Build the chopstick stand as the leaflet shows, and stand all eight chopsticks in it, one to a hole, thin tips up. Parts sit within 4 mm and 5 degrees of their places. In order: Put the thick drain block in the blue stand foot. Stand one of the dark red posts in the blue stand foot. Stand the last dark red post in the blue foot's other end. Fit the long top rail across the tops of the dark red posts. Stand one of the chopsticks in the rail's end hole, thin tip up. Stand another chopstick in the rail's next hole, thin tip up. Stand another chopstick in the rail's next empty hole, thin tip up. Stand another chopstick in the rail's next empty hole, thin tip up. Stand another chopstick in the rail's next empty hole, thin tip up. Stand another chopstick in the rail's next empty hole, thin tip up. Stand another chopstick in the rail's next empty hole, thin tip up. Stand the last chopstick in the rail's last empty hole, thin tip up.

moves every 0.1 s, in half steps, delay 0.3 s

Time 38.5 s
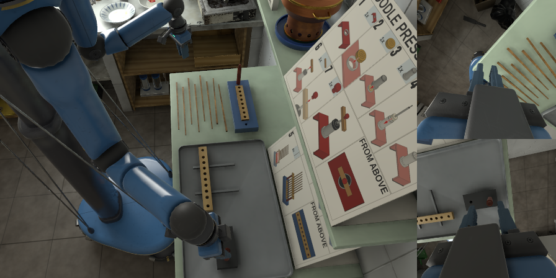C557 R508712300534594504510500401044e432679351 L470724499507600505559500420016e395680462

R504516501500502500500
R508532501
R510542501
R512546502
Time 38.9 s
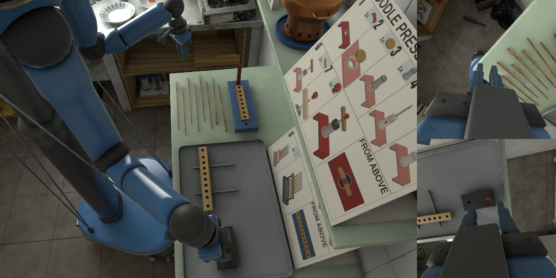C557 R508712299534594503510500400044e433679350 L470724500507600505559500420016e395680462

R512540504
R508528503
R504514501
hold
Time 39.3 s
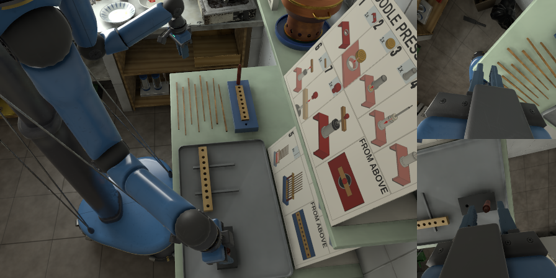C557 R510719299534594503509500400044e432679351 L470724500507600505559500420016e395680462

hold
R500498500500500500460
R500498500500500500460
R500498500500500500460
hold
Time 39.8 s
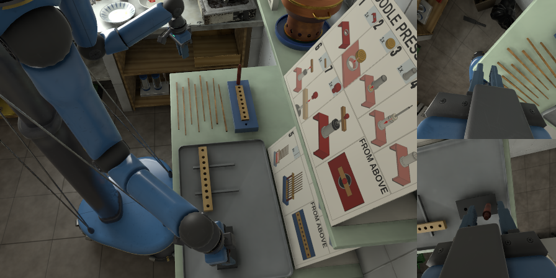C557 R511725299534594503509500400044e433679351 L470724500507600505559500420016e395680462

R500500500500500500465
hold
hold
hold
